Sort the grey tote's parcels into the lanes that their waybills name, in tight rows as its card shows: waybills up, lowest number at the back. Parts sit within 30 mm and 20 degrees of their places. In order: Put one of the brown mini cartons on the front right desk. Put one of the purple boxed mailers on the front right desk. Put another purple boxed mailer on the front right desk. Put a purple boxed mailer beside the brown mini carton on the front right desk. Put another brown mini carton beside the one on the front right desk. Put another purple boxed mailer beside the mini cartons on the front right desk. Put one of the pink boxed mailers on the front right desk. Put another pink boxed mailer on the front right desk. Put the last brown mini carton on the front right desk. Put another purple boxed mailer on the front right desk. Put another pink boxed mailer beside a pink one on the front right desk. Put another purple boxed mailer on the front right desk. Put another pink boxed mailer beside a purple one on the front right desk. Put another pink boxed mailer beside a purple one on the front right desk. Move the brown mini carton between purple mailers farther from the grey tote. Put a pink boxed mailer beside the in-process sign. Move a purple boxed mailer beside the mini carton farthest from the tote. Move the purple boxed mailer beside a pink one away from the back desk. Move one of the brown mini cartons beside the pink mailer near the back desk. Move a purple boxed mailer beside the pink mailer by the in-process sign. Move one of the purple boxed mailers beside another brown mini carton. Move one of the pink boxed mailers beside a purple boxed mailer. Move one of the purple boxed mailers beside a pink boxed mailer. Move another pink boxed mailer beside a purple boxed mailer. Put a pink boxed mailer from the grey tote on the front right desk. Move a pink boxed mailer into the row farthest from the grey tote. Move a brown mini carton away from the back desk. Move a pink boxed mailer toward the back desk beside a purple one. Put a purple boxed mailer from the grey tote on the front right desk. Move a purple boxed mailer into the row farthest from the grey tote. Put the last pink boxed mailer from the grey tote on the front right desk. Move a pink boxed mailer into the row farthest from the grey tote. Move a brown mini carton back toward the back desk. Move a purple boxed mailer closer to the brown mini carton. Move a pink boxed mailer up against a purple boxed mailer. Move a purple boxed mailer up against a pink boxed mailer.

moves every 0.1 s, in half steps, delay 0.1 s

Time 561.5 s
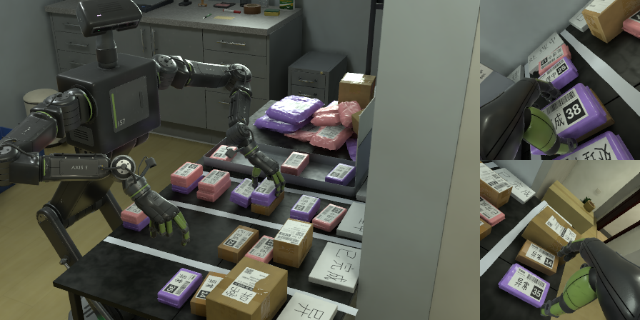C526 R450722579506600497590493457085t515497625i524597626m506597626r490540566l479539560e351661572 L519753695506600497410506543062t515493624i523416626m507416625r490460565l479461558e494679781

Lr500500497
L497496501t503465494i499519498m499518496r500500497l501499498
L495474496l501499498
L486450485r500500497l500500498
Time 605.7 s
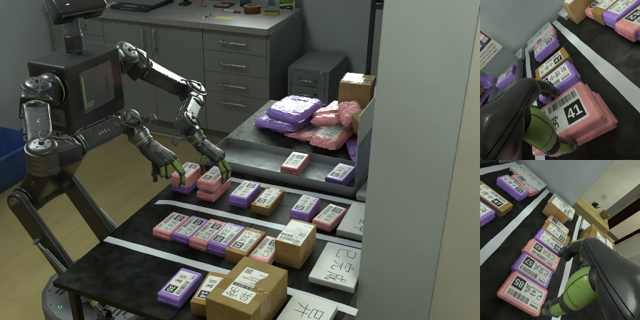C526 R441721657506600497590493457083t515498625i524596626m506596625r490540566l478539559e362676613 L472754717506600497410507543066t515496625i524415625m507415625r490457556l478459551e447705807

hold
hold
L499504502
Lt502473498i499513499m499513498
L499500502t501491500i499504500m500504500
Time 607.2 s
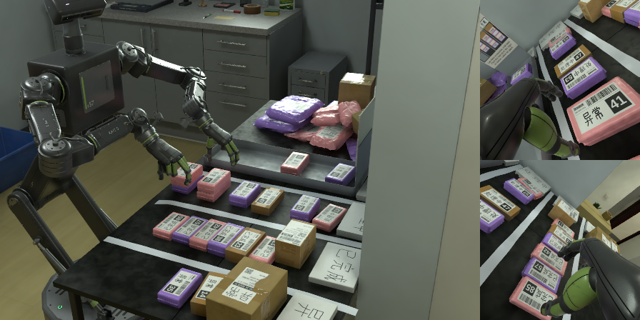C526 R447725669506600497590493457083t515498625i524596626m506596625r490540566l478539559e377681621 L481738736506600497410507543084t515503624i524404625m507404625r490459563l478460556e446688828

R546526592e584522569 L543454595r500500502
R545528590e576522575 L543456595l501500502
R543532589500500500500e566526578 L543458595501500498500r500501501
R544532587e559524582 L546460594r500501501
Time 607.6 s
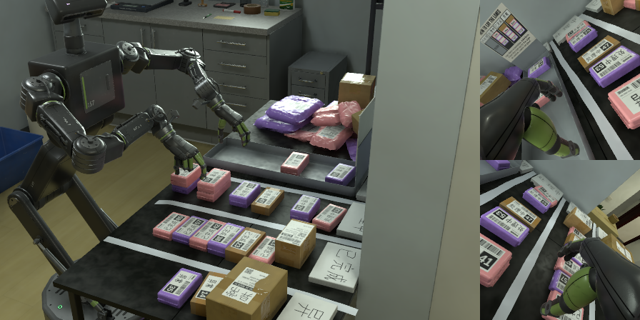C526 R458732692506600497590493457083t515498625i524596626m506596625r490540566l478539559e394686637 L492728760506600497410507543084t515503624i524404625m506404625r490459566l479461559e438673843

R544534587e553522584 L545464592l500500501
R544536587e546522588 L538468581
R543538585e540518588 L528474565
R537530572 L515482537
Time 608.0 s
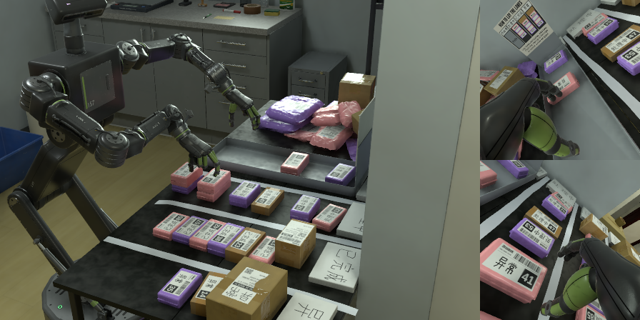C526 R468740711506600497590493457083t515498625i524596626m506596625r490540566l478539559e404690656 L501722777506600497410507543084t515503624i524404625m506404625r490460566l479461559e430664850

R527524556
R515512531
L497498497
hold
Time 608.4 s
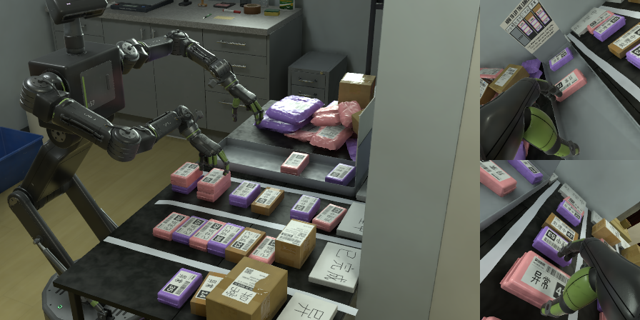C526 R472744719506600497590493457083t515498625i524596626m506596625r490540566l478539559e406692665 L501722779506600497410507543084t515503624i524404625m506404625r490460566l478461559e430663851

R497498497
hold
hold
hold
L496498499
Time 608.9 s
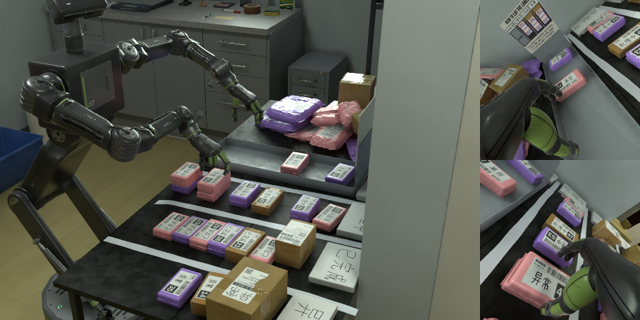C526 R472744719506600497590493457083t515498625i524596626m506596625r490540566l478539559e406692664 L501722779506600497410507543084t515503624i524404625m506404625r490460566l478461559e430663851

hold
L496498499
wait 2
R498522499
R499544497
R499552497
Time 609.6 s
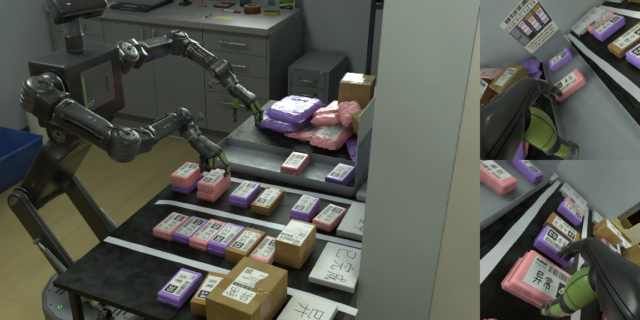C526 R473749719506600497590493457083t515498625i524596626m506596625r490540566l478539559e405694665 L501722779506600497410507543084t515503624i524404625m506404625r490460566l478461559e430663851

R499544497
R498526499
hold
hold
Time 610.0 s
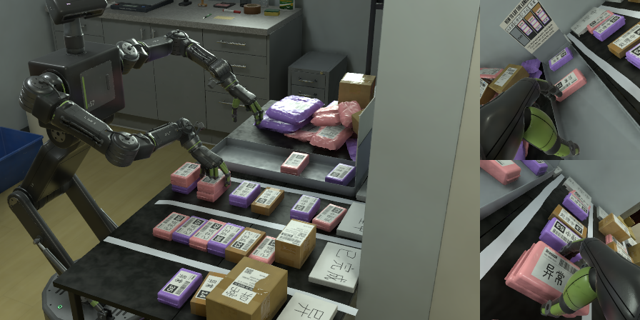C526 R473755719506600497590493457083t515498625i524596626m506596625r490540566l478539559e404697666 L501722779506600497410507543084t515503624i524404625m506404625r490460566l478461559e430663851

hold
Rt500504500i500496500m500495501
hold
Rm500495500
Rt500503500i500496500m500495500
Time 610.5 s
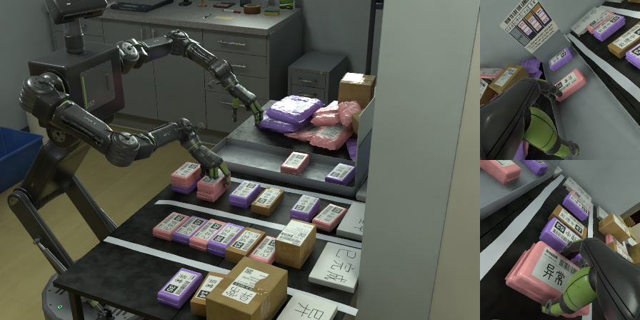C526 R473755719506600497590493457075t515501625i524592626m506591626r490540566l478539559e404697666 L501722779506600497410507543084t515503624i524404625m506404625r490460566l479461559e430663851

Rt500503500m500495500
Rt500503500i500497500m500495500
Rt500500499i500496500m500500499
Rt500498500
Ri500496500m500501500
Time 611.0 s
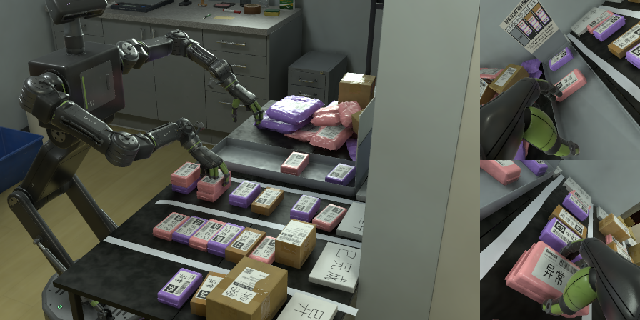C526 R473755719506600497590493457071t515502624i524587626m506588625r490540566l478539559e404697666 L501722779506600497410507543084t515503624i524404625m506404625r490460566l478461559e430663851

Rt500509501i500499500m500496500
Rt501522499i499493500m500490499r500500497l500500498
Rt502534496i499486499m500484497l501500497
Rt502534496i499483499m500483497r500500497
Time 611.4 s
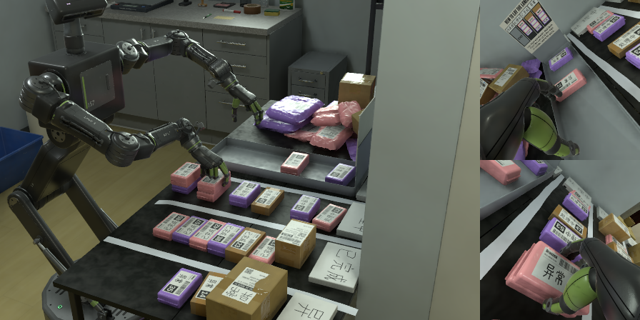C526 R473755719506600497590493457067t515505625i524587626m506587625r490540564l479539558e404697666 L501722779506600497410507543084t515503624i524404625m506404625r490460566l478461559e430663851

Rt502534495i499481498m499481497r500500497l501501498
R496484494r500500497l501500498
R494458487m499482497r500500497l500500498
R487448464r500500497l500500498
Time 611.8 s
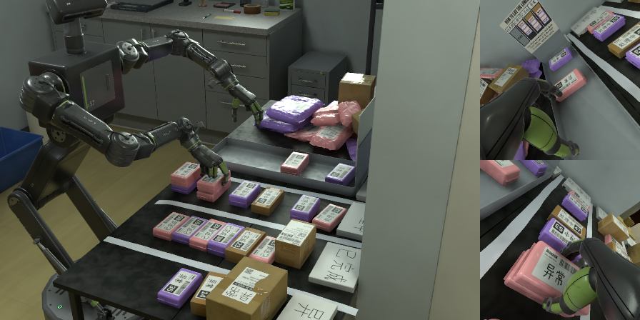C526 R472751717506600497590493457066t515505625i524586625m506586625r490540561l479540555e404696664 L501722779506600497410507543084t515503624i524404625m506404625r490460566l478461559e430663851

R475460430
R467478406t501535495m500483497r500501497l500501498
R464488397
R464492397e449486415
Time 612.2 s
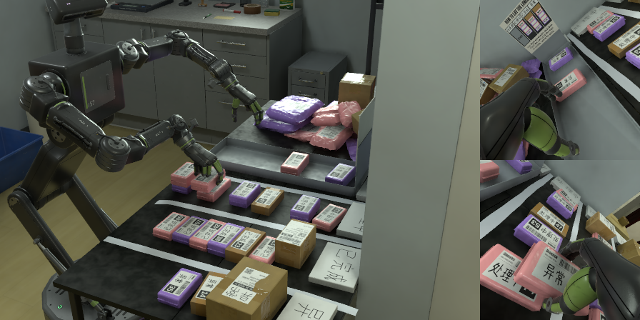C526 R466746697507600497590493457066t515505625i524586625m506586625r490541557l479541552e397694647 L501722778506600497410507543084t515503624i524404625m506404625r490460566l479461559e430663851

R465492399r499501499l500501499e446480418 L497498501
R465490399e442480423
R465492399e436480427
R466492397r500501499e432478434
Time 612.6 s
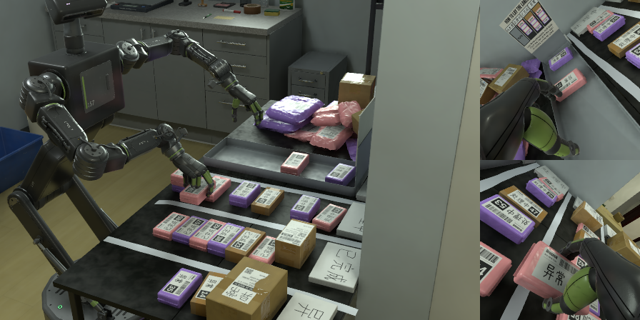C526 R460745677506600497590493457066t515505625i524586625m507586625r490542557l478542552e384690630 L501722779506600497410507543084t515503624i524404625m506404625r490460566l478461559e429663851

R466494397e428478439
R464496397e426478445
R465498399e426476451
R465498399e426472457
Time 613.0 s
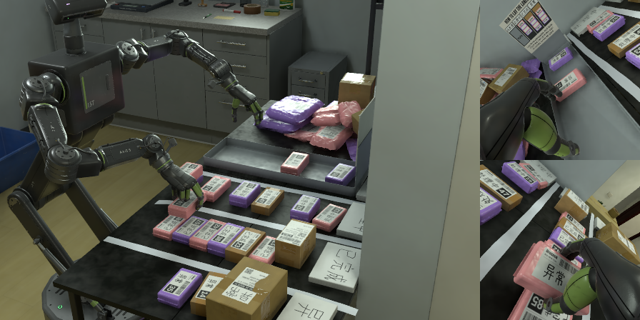C526 R452744652506600497590493457066t515505625i524586625m507586625r490542556l478542551e368685618 L501722779506600497410507543084t515503624i524404625m506404625r490460566l478461559e429663851

R466500397
R466500397
R466502397
R466506397501500498500
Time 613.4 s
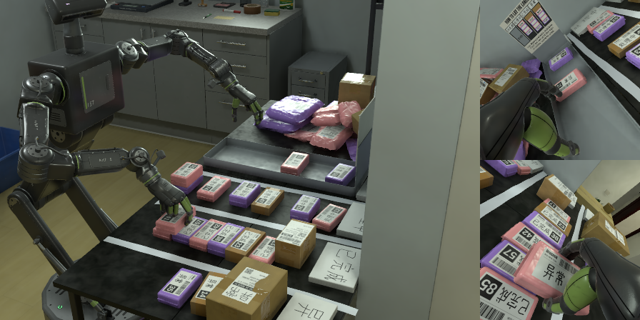C526 R445745630506600497590493457066t515505625i524586625m507586625r490542556l478542551e353680611 L501722779506600497410507543084t515503624i524404625m506404625r490460566l479461559e429663851

R466510397e446476485
R465516399
R466520402
R466526403
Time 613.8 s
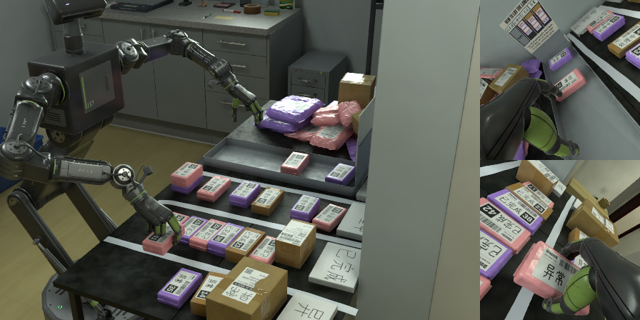C526 R439749611506600497590493457066t515505625i524586625m507586625r490542556l478542551e342676609 L501722779506600497410507543084t515503624i524404625m506404625r490460566l478461559e429663851

R468530402
R471530412
R474528428
R482518449499502497500
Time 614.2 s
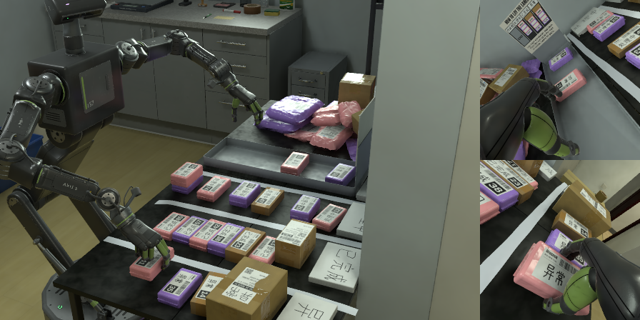C526 R433756592506600497590494457066t515505625i524586625m507586625r490542556l478542551e339676609 L501722778506600497410507543084t515503624i524404625m506404625r490460566l478461559e429663851

hold
R497498497
hold
hold
hold
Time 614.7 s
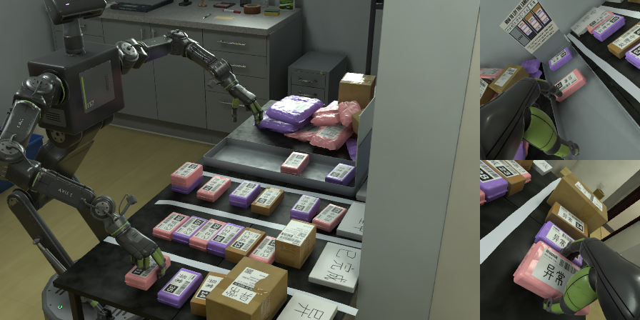C526 R432757589507600497590493457066t515505625i524586625m507586625r490542556l478542551e338676609 L501722779506600497410507543084t515503624i524404625m506404625r490460566l479461559e429663851

hold
R501498503
hold
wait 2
R504514499t503535495r500501500l500500499e519502500
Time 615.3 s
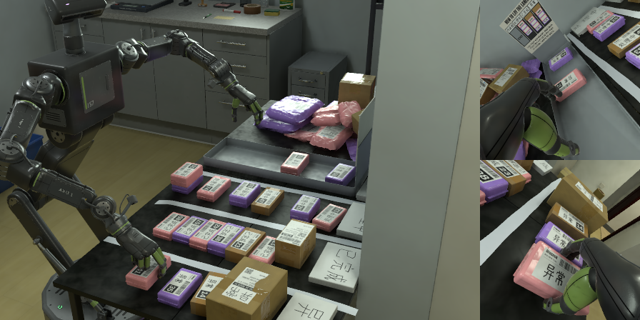C526 R432757589507600497590493457066t515505625i524586625m507586625r490542556l478542551e338676609 L501722779506600497410507543084t515503624i524404625m506404625r490460566l478461559e429663851

R512530496500502500500e528512503
R524524491
R531512485
R531506485
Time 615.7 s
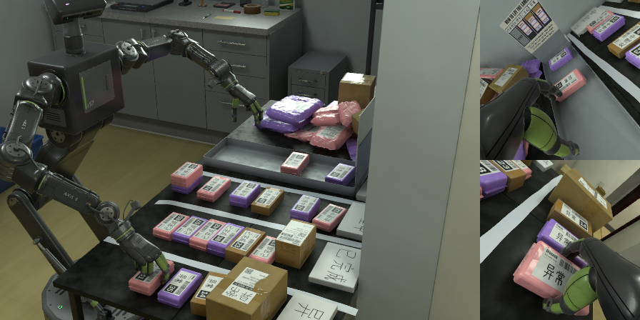C526 R436762588507600497589493456066t515505625i524586625m507586625r490543556l478542551e345679610 L501722778506600497410507543084t515503624i524404625m506404625r490460566l479461559e430663851

R523512489
hold
R503500499
hold
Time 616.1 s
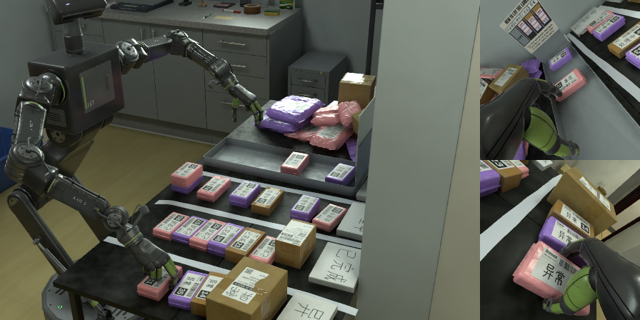C526 R440764586506600497589493456066t515505625i524586625m507586625r490543556l478542551e349680610 L501722779506600497410507543084t515503624i524404625m506404625r490460566l479461559e429663851

hold
R498496499t501527497i499487499m499487498 L503504473
R498494499t500509500i500496500m500496500 L511510444
R498494499t500499500i500501500m500501500 L517514421
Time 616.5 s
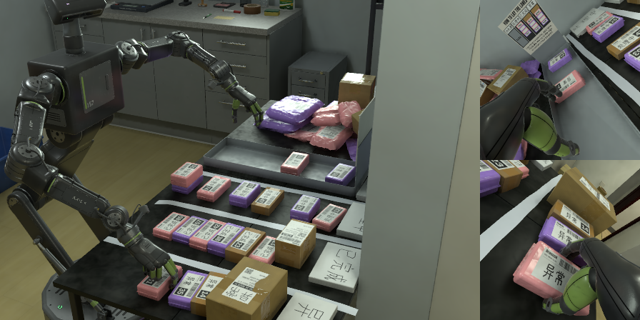C526 R440763586506600497589493456067t515504624i524586625m506586625r490543556l478542551e349680610 L502723773506600497410507543084t515503624i524404625m506404625r490460566l479461559e433667848

R499492502t500497500i500503500m500503500 L517514408500500500500
R497472501t500496500i500505500m500505500 L517516402
R497446501t500493500i500510500m500511500r500498503l500499503 L517518402
R492424504i500508500r500497504 L517520402
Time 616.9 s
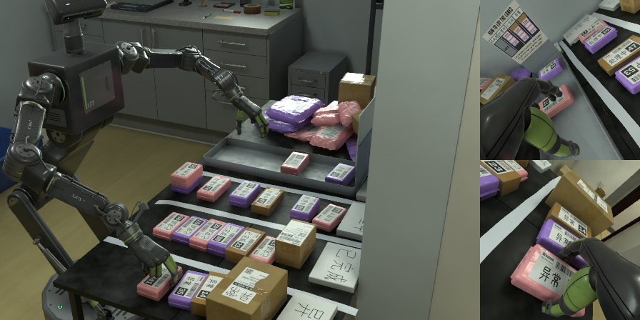C526 R440756586507600497589493456082t515497624i524594626m506594625r490542558l478541552e347677609 L507728750506600497410507543084t515503624i524404625m506404625r490460566l479461559e446680833

R489414507t500499500i500504500m500505500r500498506l501498506 L517522402
R484408509l501499503 L517524402e539534412
R480406510500498500500m500499500 L518526405
R477408511r500500502l500500502e466460495 L517528407
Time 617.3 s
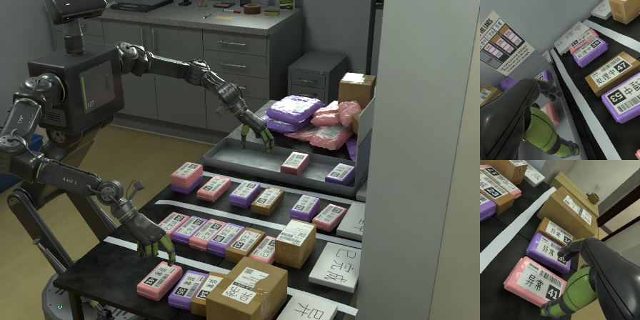C526 R437739587507600496589492456084t515497624i524596625m506597625r490541562l478540556e339669607 L511732731506600497410507543084t515503624i524404625m506404625r490460566l479461559e454688814

R479412512501498503500r500500502 L517532407
R482422511r500500502 L517532407
R486440510r500500502l500500502 L517534407
R491464507r500500502 L517534407498500499500
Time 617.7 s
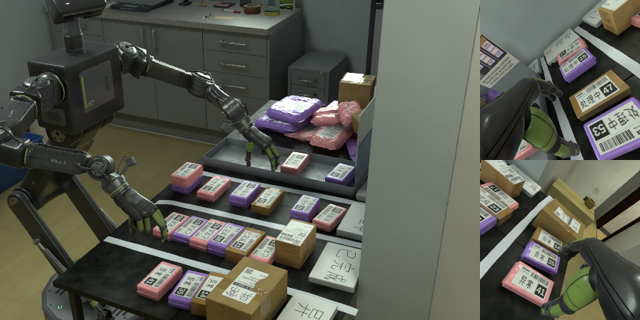C526 R434722589506600497590493457084t515498624i524596625m506596625r490540565l478539559e333663607 L516741707506600497410507543084t515503624i524404625m506404625r490460566l479461559e458692793

Rl501500501 L517536413
Rl501500501 L513540437
L506544464
L502530488
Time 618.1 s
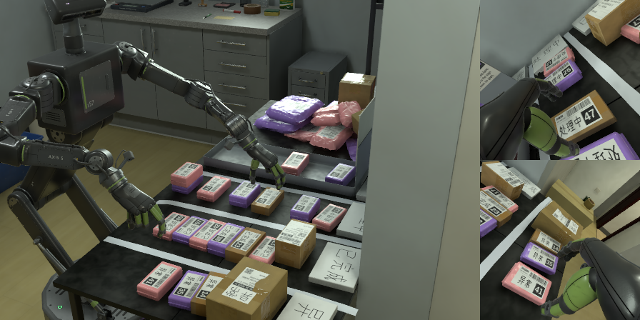C526 R433721589506600497590493457084t515498624i524596625m506596625r490540566l479539560e332663607 L518750695506600497410506543084t515503624i524404625m506404625r490460566l479461559e456695775

L500510500
hold
hold
hold
hold
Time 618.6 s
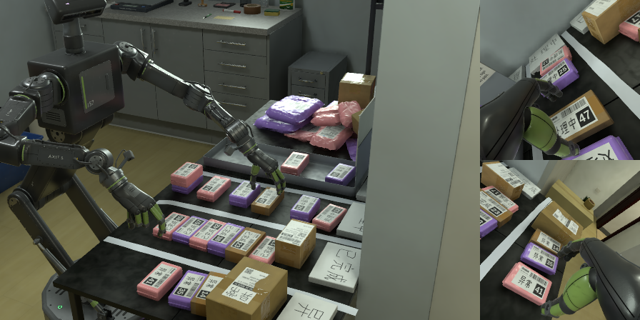C526 R433721589506600497590493457084t515498624i524596625m506596625r490540566l479539560e332663607 L518750695506600497410507543084t515503624i524404625m506404625r490460566l479461559e456696775

L501498504
L502496505
hold
hold
hold
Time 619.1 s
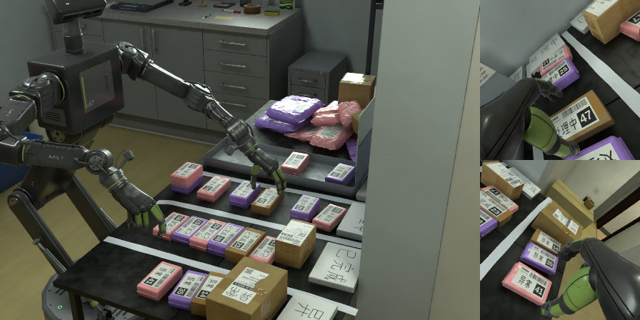C526 R433721589506600497590493457084t515498624i524596625m506596625r490540566l479539560e332663607 L519750695506600497410507543084t515503624i524404625m506404625r490460566l479461559e456696775

L504522499t500497500i500502500m500502500
L510544497500502500500t500489501i500505501m500505500r500500498l500500499
L505552498t500496500i500502500m500502500r500500499l501500500
L499564504t501484502i499506501m500506500r500500498l501500498
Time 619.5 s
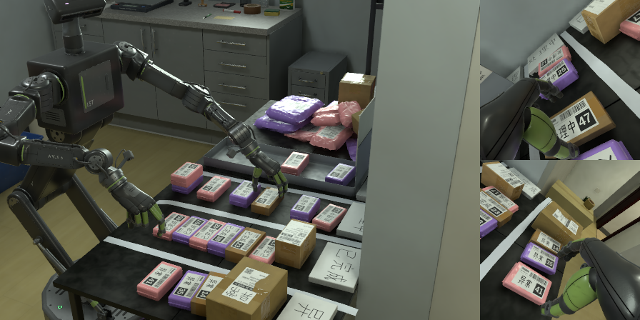C526 R433721589506600497590493457084t515498624i524596625m506596625r490540566l479539560e332663607 L521753693506600496411507544074t512496624i524407626m506407625r490460565l479461559e455695770

L496566511t503498500i500499499m500499500r500500501l500500501
Lt502506500m500499500
L501498503
Li500499500
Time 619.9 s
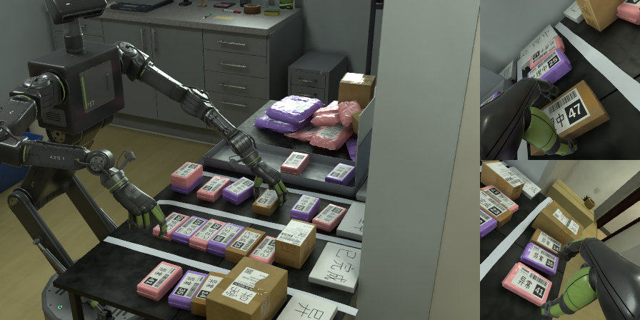C526 R434722589506600497590494457084t515498624i524596625m506596625r490540566l479539560e333663607 L521761694505600497410506544077t515499625i524407625m506407625r490460566l478461560e453699770

Lt500497500i500505500m500504500
Lt500496500i500506500m500505500
Lt500496500i500506500m500505500
Lt500496500i500506500m500505500
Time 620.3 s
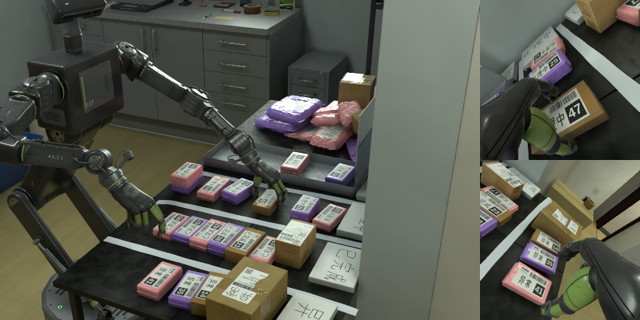C526 R433721589506600497590493457084t515498624i524596625m506596625r490540566l479539560e332663607 L520761694506600497411507544070t515496625i524412625m506411625r490460566l478461560e453699770

Lt500496500i500506500m500505500
Lt500496500i500506500m500505500
Lt500501500i500500501m500501500
Lt500489500i500505500m500504499r500500499l501500499
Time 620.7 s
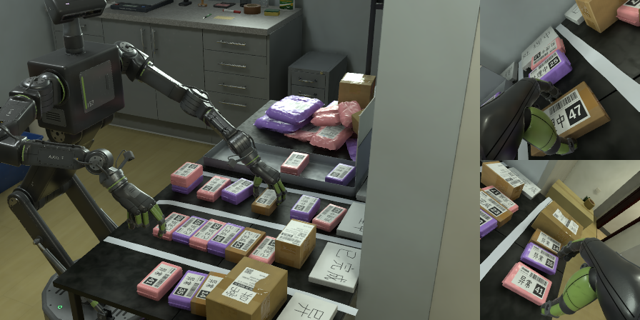C526 R433721589506600497590493457084t515498624i524596625m506596625r490540566l479539560e332663607 L520761694506600497411507544066t515496625i524415626m506415625r490460566l478461560e453699770

Lt501476498i499511499m500509498r500500497l501500497
Lt502464495i499518498m499516497
Lr500500497
Lt502465494i498519498m499517497r500500497l501500498
Ll501500498
L499476502r500500497l500500498e511488506
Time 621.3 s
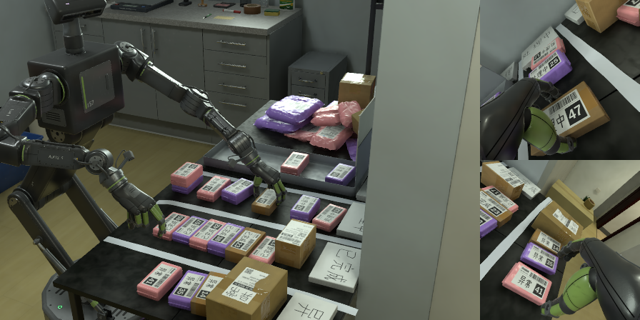C526 R433721589506600497590493457084t515498624i524596625m506596625r490540566l479539560e332663607 L520761694506600497411507544062t515493625i524416625m506416625r490460562l479461556e453699770

L497448501r500500497l500500498
L489426509
L474416514r500499497l500499498
L448436527
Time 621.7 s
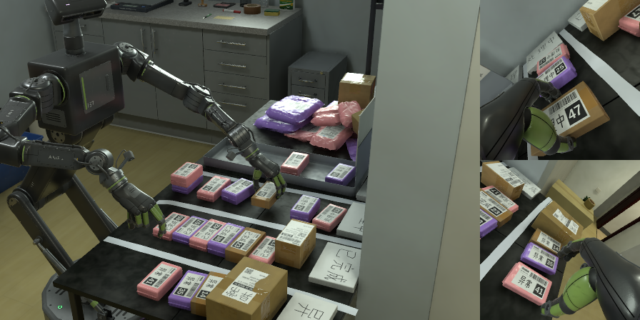C526 R433721589506600497590493457084t515498624i524596625m506596625r490540566l479539560e332663607 L518747695507600496410508544062t515493625i523416625m506416625r490460558l479460553e457695777

L423464539
L410486547r500499499l500499498e494512572
L408492546e490510566
L408498546e485512561
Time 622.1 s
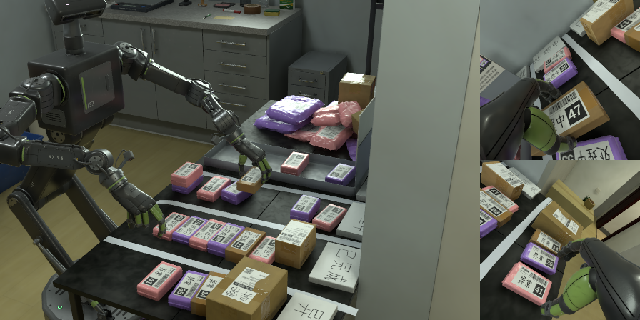C526 R433721589506600497590493457084t515498624i524596625m506596625r490540566l479539560e332663607 L500742704507600496411508544062t515493625i523416625m506416625r490459557l478459551e456697792

L405502548r499499499e483514555
R499498502 L407508548502498501500e480516550
L410516545e478518545
L421522538e479516537
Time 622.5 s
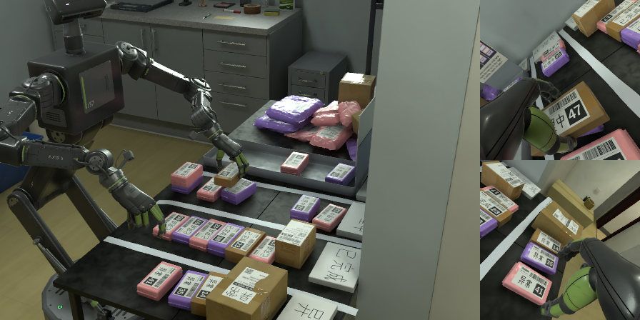C526 R433721589506600497590493457084t515498624i524596625m506596625r490540566l479539560e332663607 L481744713507600497410508543062t515493625i523416625m506416625r490458556l478459551e451700804

L436524533e481514530
L461516520
hold
hold
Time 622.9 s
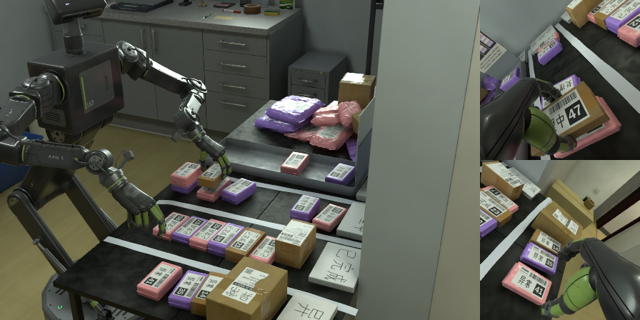C526 R433721589506600497590493457084t515498624i524596625m506596625r490540566l479539560e332663607 L472747718507600497410508543062t515493625i523416625m506416625r490458556l478459551e449702808

hold
L499512502
L497528501
L497532503
